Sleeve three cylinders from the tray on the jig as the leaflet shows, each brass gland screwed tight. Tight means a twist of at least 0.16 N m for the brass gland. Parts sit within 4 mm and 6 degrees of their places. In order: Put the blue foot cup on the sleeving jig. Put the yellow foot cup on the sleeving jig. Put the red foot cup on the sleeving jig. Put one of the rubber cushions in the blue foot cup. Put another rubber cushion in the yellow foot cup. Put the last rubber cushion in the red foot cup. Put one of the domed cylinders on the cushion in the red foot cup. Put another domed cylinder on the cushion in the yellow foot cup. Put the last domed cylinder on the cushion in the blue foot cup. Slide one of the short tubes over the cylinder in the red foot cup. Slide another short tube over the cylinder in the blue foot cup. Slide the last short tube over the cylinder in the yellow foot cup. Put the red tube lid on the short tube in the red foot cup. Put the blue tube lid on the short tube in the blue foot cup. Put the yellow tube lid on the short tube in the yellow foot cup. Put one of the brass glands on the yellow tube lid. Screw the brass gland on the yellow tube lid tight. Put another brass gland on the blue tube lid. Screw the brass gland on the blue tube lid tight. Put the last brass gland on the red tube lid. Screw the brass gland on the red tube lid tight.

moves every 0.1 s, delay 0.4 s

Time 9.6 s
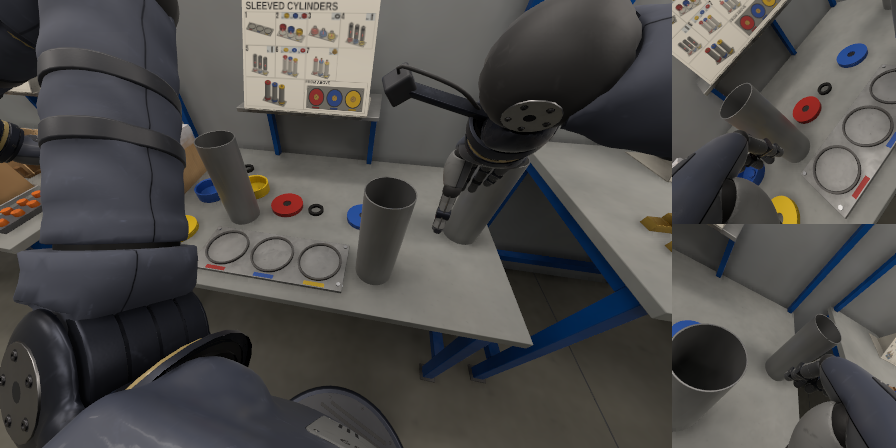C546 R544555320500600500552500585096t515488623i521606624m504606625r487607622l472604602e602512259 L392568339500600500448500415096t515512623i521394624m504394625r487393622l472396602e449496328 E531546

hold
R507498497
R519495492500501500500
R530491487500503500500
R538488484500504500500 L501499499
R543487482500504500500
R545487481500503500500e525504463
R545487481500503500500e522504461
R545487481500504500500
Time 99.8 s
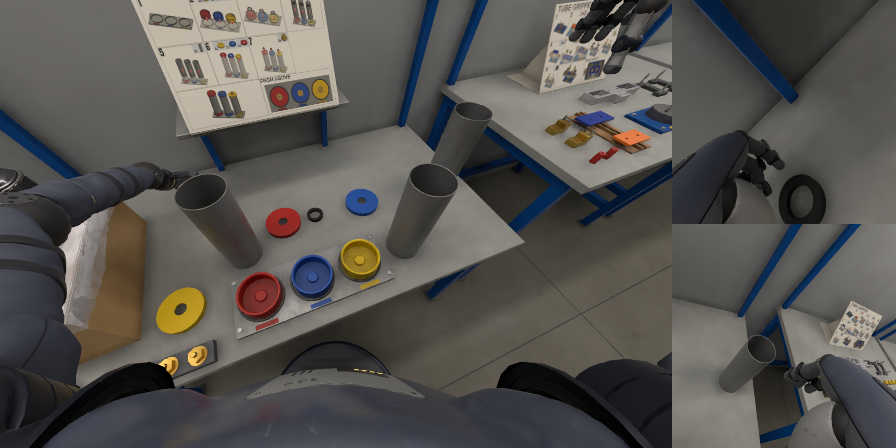C555 R590526347500600500526500597096t515488623i521606624m504606625r487607622l472604602e627524274 L373651391500600500518500402048t515496624i515411626m506456574r490460566l479461560e387564298 E500555

L500505501
L501505500
L500504500
L499503500
L500502500
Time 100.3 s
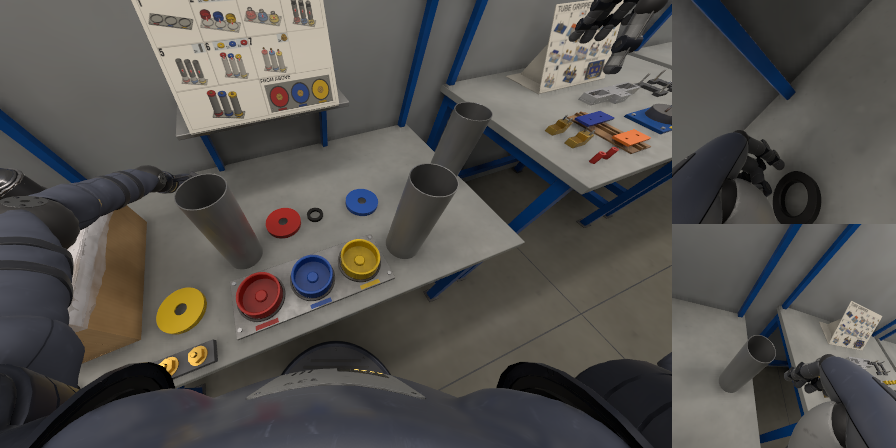C555 R590526347500600500526500597096t515488623i521606624m504606625r487607622l472604602e627524274 L373654391500600500518500402048t515496624i515411626m506456574r490460566l479461560e389567299 E500555

L500502500
L500503500
L500503500
L500504499
L500505499
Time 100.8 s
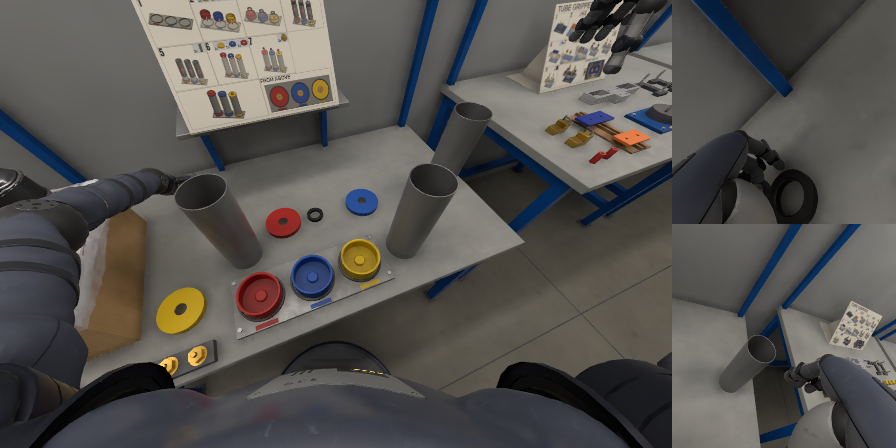C555 R590526347500600500526500597096t515488623i521606624m504606625r487607622l472604602e627524274 L373656391500600500518500402048t515496624i515411626m506456574r490460566l479461560e390569299 E500555

L500501500
Li500500499
hold
hold
hold
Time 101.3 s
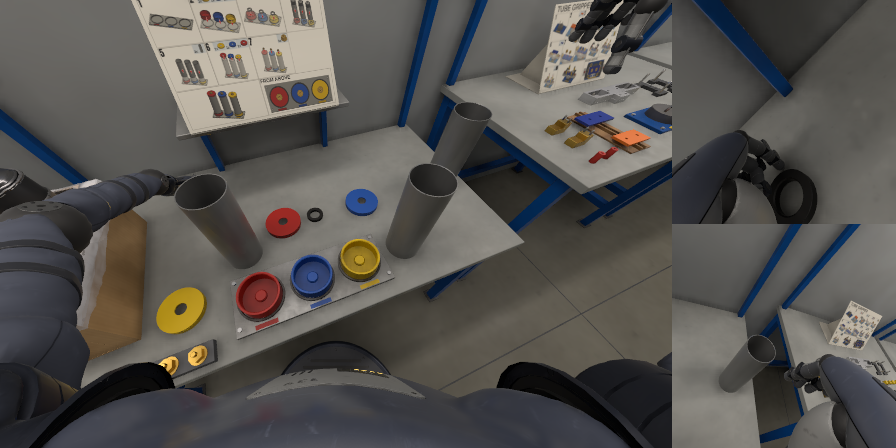C555 R590526347500600500526500597096t515488623i521606624m504606625r487607622l472604602e627524274 L372656392500600501518501402048t515496624i515411626m506456574r490460566l479461560e390570299 E500555

hold
Lt500495501i500507501
Lt500494501i500508501
Lt500494500
L500501499t500497500i500505500
Lt500497500i500504500
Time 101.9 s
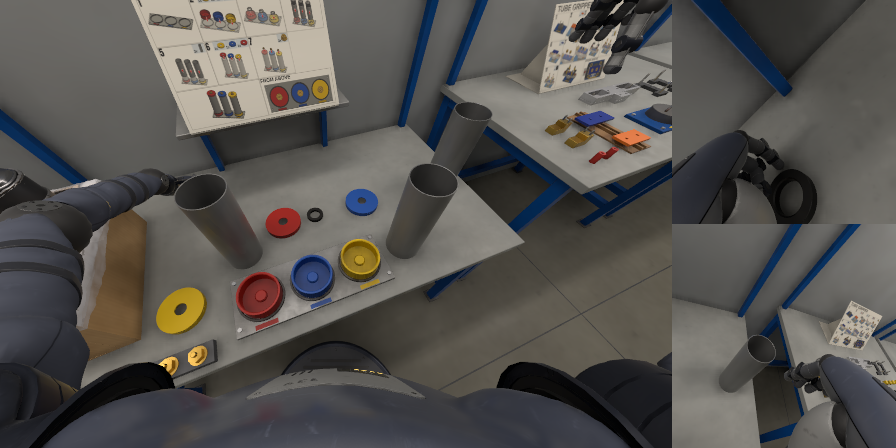C555 R590526347500600500526500597096t515488623i521606624m504606625r487607622l472604602e627524274 L373656391500600500518500402047t515496624i515412625m506456574r490460566l479461560e390569299 E500555

Lt500497500i500504500
Li500505500
Lt500496500i500505500
Lt500499500i500502500
Lt500495500i501505500m500500498r500500499l500500499
L499500499t500492499i501508499m500500497r500500497l501500497
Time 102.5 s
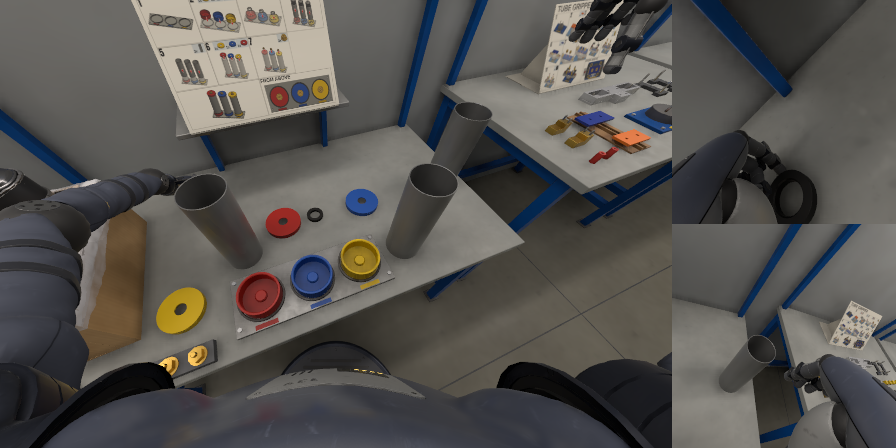C555 R590526347500600500526500597096t515488623i521606624m504606625r487607622l472604602e627524274 L373656391500600500518500402037t515490625i515419626m506456574r490460566l479461560e390569299 E500555

L499491499m500500497
L500480500499502500500t501491499i501510499m500500497r500500497l501499497
L500466501500503500500t500491499m500500497r500500497l501500498
L500457500500504500500t500491499m500500497l500500498
L500450499500504500500m500500497r500500497l500500498
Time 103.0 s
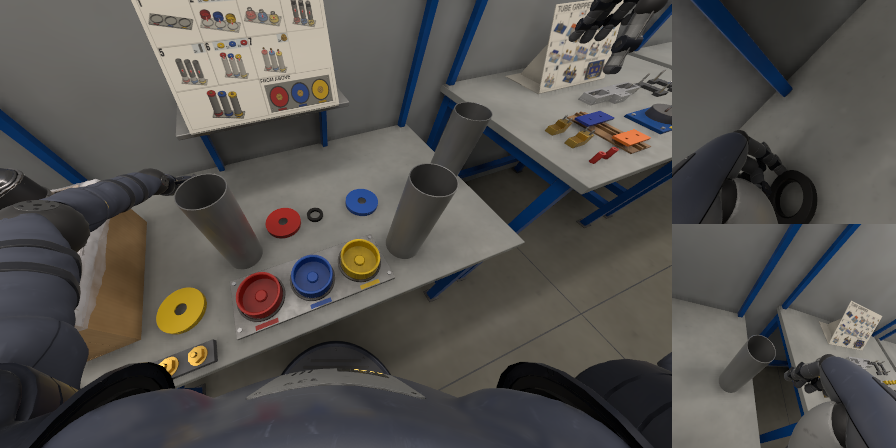C555 R590526347500600500526500597096t515488623i521606624m504606625r487607622l472604602e627524274 L373655391500600500518500402034t515488624i515421626m506456572r490460564l479461558e389569299 E500555

L501447500500505500500e486471489
L500446500499505499500i500509499m500500497r500499497l500499498e490471490
L500446498499504499500
L500446495500503500500m500500497r500499498l500499498
L500446492500501500500
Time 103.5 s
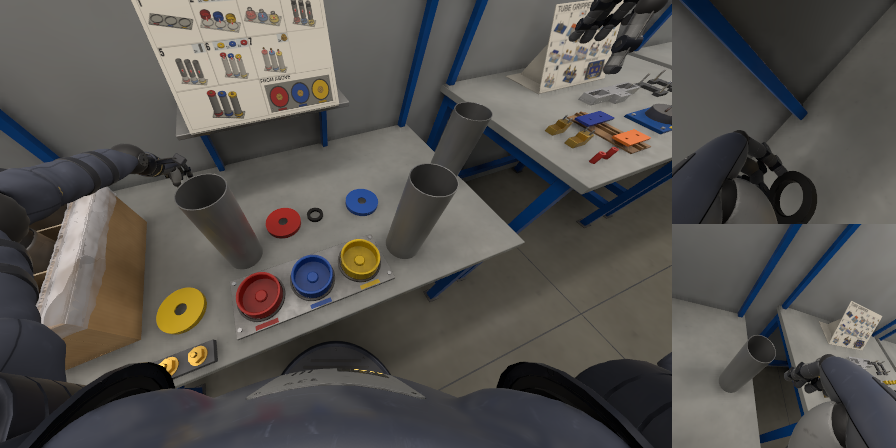C555 R590526347500600500526500597096t515488623i521606624m504606625r487607622l472604602e627524274 L373631391499600500510501401032t515486624i515423625m506456567r490460560l479460554e381553293 E500555

L499448487500498500500
L498450482500495500500m500499499r500499499l500499499e488479478
L498453475499492499500e487481472
L500457469499489499500e487484471
L509463466499491500500r499499499
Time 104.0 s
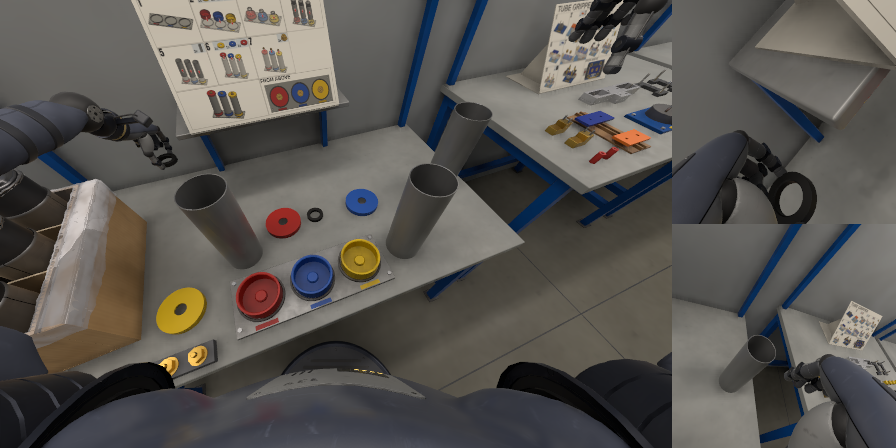C555 R590526347500600500526500597096t515488623i521606624m504606625r487607622l472604602e627524274 L373601388499600500507500400031t515486624i515423625m506456564r490459557l478459552e374540284 E500555

L521468467500496500500
L534476472500503500500
L545484478499509500500
L550490483498513500500
L552493486499516499500e501495500
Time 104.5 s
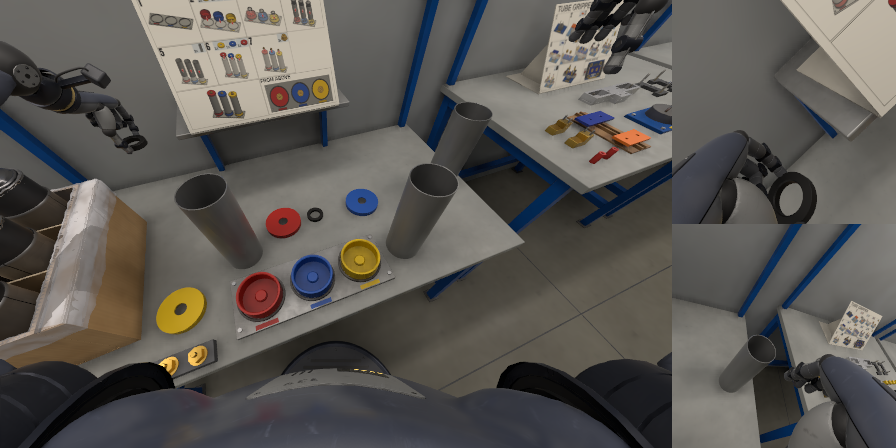C555 R590526347500600500526500597096t515488623i521606624m504606625r487607622l472604602e627524274 L375580373500600500521500402032t515486624i515423625m506455563r490458556l478458551e368534271 E500555

L554496489499518499500e503493505
L554497491499519500500e505492510
L553499492499519500500e505493511
L552500493500519499500e507493514
L552501492500519499500e508492515
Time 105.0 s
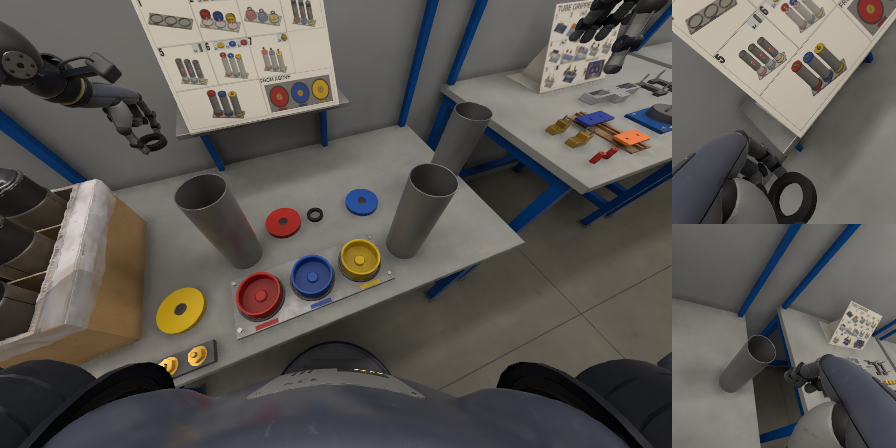C555 R590526347500600500526500597096t515488623i521606624m504606625r487607622l472604602e627524274 L400572362500600501500501400032t515486624i515423625m506455563r490458556l478458551e366533264 E500555

L551501491500518499500e510491517
L551502489500518499500
L552504486500518499500
L551506483500518500500
L549507481500517500500e513492518
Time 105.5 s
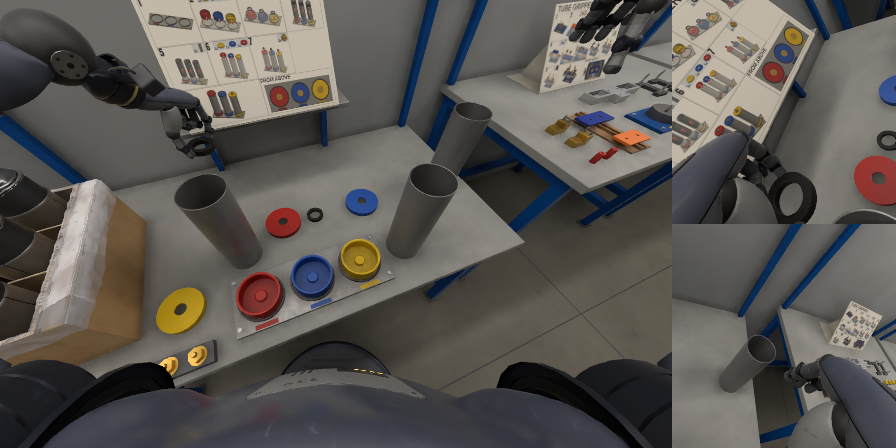C555 R590526347500600500526500597096t515488623i521606624m504606625r487607622l472604602e627524274 L432572357499600500461500408031t515486624i515423625m506455563r490458556l478458551e371528273 E500555

L546509476499515499500
L543511471499513499500
L538515466500510499500
L532518463500507499500e508497509
L526522460500505500500e507498508
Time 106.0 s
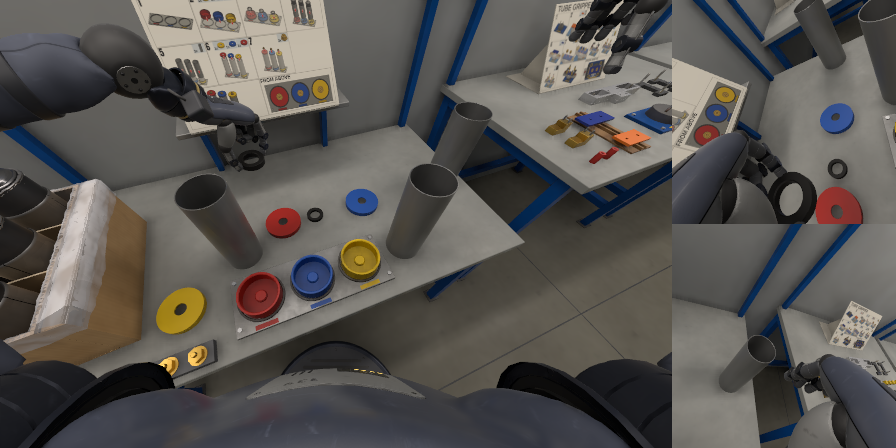C555 R590526347500600500526500597096t515488623i521606624m504606625r487607622l472604602e627524274 L460576347499600500433500425031t515486624i515423625m506455563r490458556l478458551e378524284 E500555

L521527460500504500500e506503509
L518535464500504499500e508510513
L515540470500504499500e507516516
L511546477500505500500e507524518
L508549484500505500500e508531518
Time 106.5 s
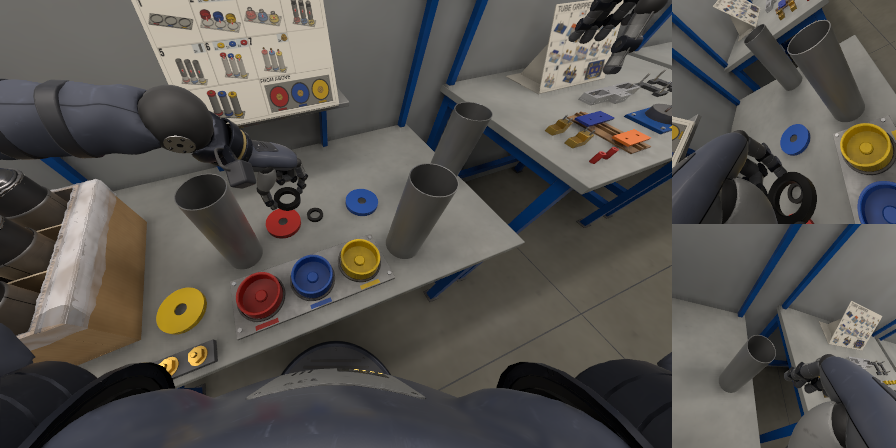C555 R590526347500600500526500597096t515488623i521606624m504606625r487607622l472604602e627524274 L476585328499600500424500435031t515486624i515423625m506455563r490458556l478458551e381523288 E500555

L504552491500505500500e507535515
L501553496500505500500
L500552499500505499500
L500549500500505499500
L500541500500504500500
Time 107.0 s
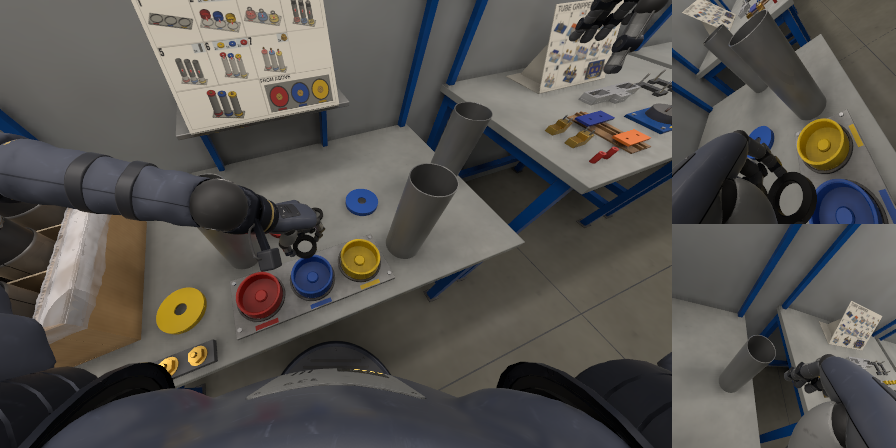C555 R590526347500600500526500597096t515488623i521606624m504606625r487607622l472604602e627524274 L483613315500600500418500442031t515486624i515423625m506455563r490458556l478458551e387538299 E500555

L500531500500503500500
L499517500501502500500
hold
hold
hold
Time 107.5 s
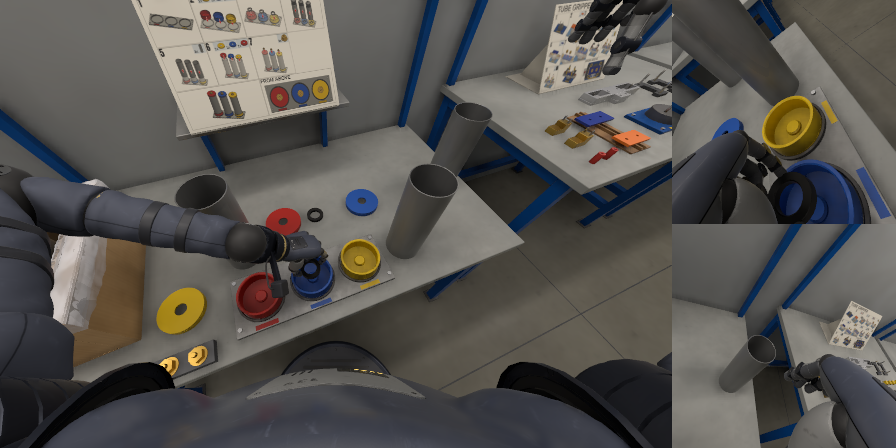C555 R590526347500600500526500597096t515488623i521606624m504606625r487607622l472604602e627524274 L483638314500600499414500450031t515486624i515423625m506455563r490458556l478458551e389555301 E500555

hold
Lt499492500r500499500
L501503501e503499503
L501510501
L501515501
L501516501
